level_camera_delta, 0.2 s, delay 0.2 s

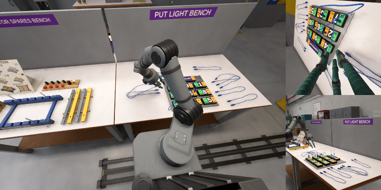R 158 644 554, 59 78 20, -16 35 -92, 29. Base. Head -8 55. Camera 783, 0 82 57, 100 0 0

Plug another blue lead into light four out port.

R420546525507499462500 B500500500 E499500
